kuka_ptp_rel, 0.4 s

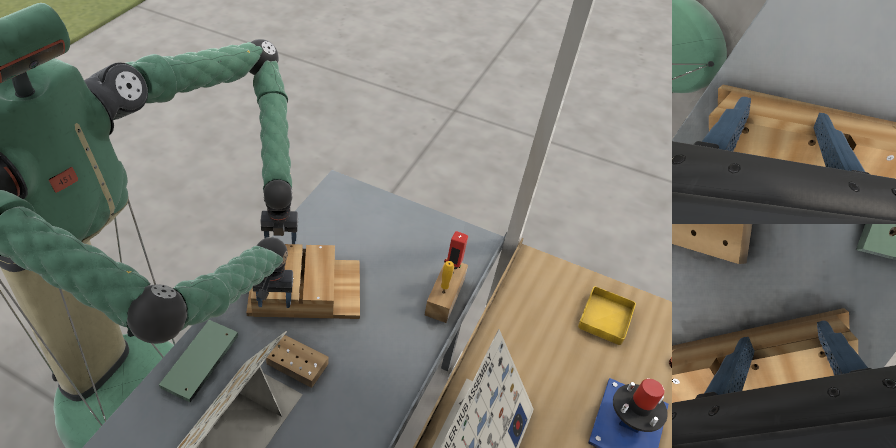R joints 86 4 -120 99 -100 62 160, 592 191 82, 0 -2 -100, -88 -48 1, 70. L joints 35 76 -70 128 58 -72 -7, 478 402 82, -1 1 -100, 88 48 0, 70. Torso joints 848. Base. Camera 1313 -776 1612, -34 62 -71, 87 49 2

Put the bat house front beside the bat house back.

R: PTP_REL {A1 0.26, A2 0.97, A3 -0.02, A4 0.43, A5 0.04, A6 -0.05, A7 -0.61}
R: GRIP(69.8)
L: PTP_REL {A1 -0.28, A2 1.32, A3 0.04, A4 0.33, A5 0.33, A6 0.60, A7 -0.69}
